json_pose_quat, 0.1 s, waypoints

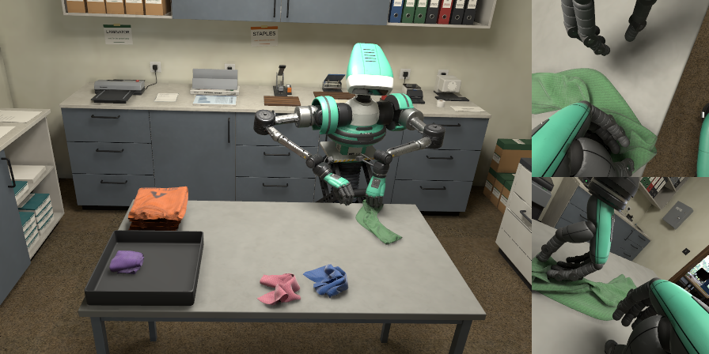R 473 -236 60, 28 20 -94, 75 57 35, 26, tips 15 27 124, 21 67 125, 4 67 125, -13 68 121, -27 70 110. L 446 -87 32, -35 34 -87, -62 62 48, 14, tips 15 -33 124, 21 -62 125, 4 -61 125, -13 -62 122, -27 -64 109. Base. Camera 2064 -1025 1012, -87 23 -44, 24 97 3
{"right": {"position": [0.473, -0.236, 0.060], "rotation": [0.081, 0.437, 0.882, 0.156], "gripper": 0.026, "thumb": [0.015, 0.027, 0.124], "index": [0.021, 0.067, 0.125], "middle": [0.004, 0.067, 0.125], "ring": [-0.013, 0.068, 0.121], "little": [-0.027, 0.070, 0.110]}, "left": {"position": [0.446, -0.087, 0.032], "rotation": [0.098, 0.372, -0.894, -0.230], "gripper": 0.014, "thumb": [0.015, -0.033, 0.124], "index": [0.021, -0.062, 0.125], "middle": [0.004, -0.061, 0.125], "ring": [-0.013, -0.062, 0.122], "little": [-0.027, -0.064, 0.109]}, "base": [0.000, 0.000, 0.000]}

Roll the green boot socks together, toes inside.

{"right": {"gripper": 0.025, "middle": [0.004, 0.068, 0.124]}, "left": {"position": [0.443, -0.084, 0.031], "rotation": [0.109, 0.369, -0.886, -0.258], "gripper": 0.017, "thumb": [0.015, -0.031, 0.124], "middle": [0.004, -0.063, 0.125]}, "base": [0.001, 0.000, 0.000]}
